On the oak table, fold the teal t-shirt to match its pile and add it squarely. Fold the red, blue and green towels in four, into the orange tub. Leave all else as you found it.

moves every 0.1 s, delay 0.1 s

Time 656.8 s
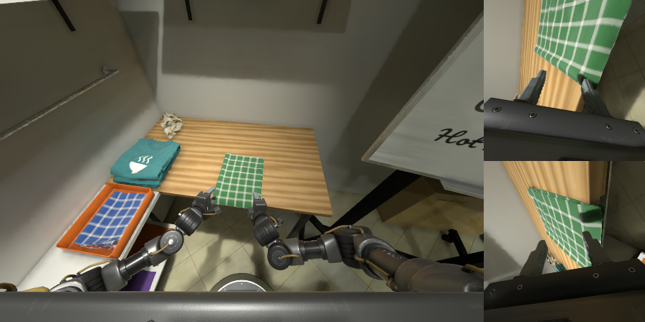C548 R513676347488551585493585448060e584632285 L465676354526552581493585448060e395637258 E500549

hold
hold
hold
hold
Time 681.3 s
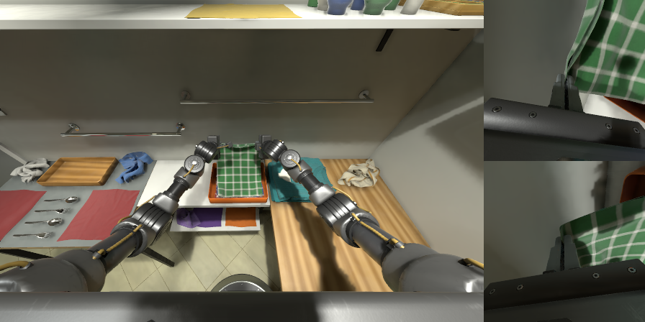C548 R520648414475555580501583444003e574620303 L470648413513555582501583444003e428625299 E500549

L500499500
hold
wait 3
R499508497498500500500 L500508497498500500500
R500517493496500500500 L500517494496500500500
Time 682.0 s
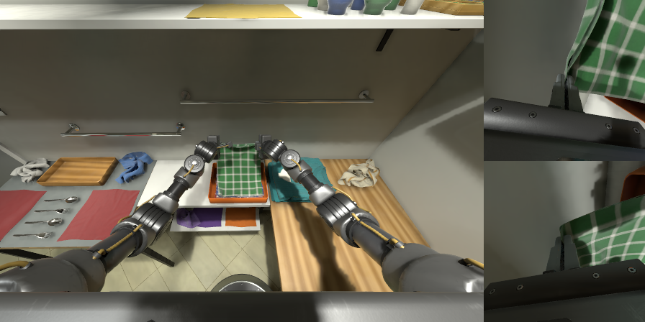C548 R520648414474555580501583444003e574620303 L470648413513556582501583444003e428625299 E500549

R500526489493500500500 L500527489492500500500
R501531487490500500500 L500531486489500500500e503503497
R500530485487500499500 L500530484487500500500e504502498
R501525484486500499500 L500524485487500500500e506501499
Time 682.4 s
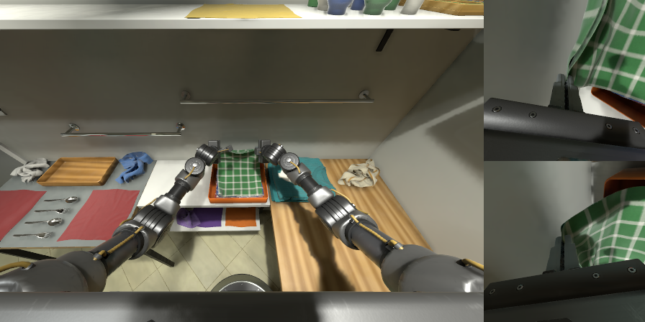C548 R520657410474561575501577437003e572621302 L470657410513563577501577436003e429626298 E500549

R500520484486500499500 L500520484486500499500e509500500
R501519483486500500500 L500518483486500499500
R501518483486500500500 L501516482486500500500
R501518481486500500500 L501516481486500500500
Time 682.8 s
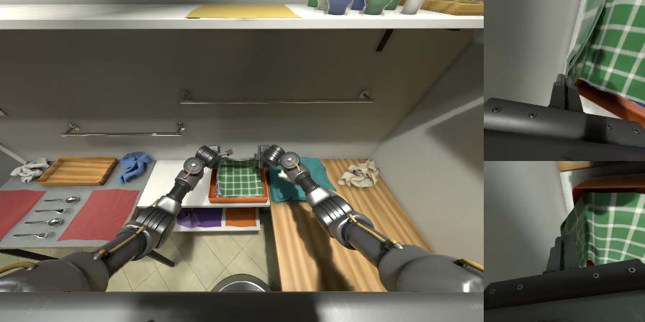C548 R520666404475574562501564424003e570621302 L470666403513576564501564424003e432627297 E500549

R500518479486500500500 L501517479486500500500
R500518476487500499500 L501517477487500500500
R500518474487500499500 L500517474487500500500
R500517473486500500500 L500515473486500500500
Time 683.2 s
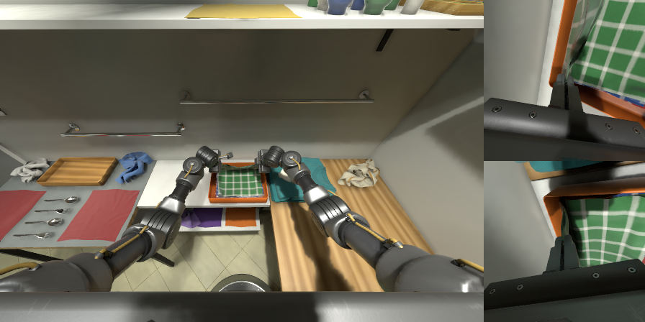C548 R520674395475585547501549413003e567621302 L470673395513586549501549413003e437628296 E500549

R500516473486500500500 L500514474486500500500
R501516474487500500500 L501514475487500500500
R501515476488500499500 L501514475488500500500
R501514477488500499500 L501513476488500500500
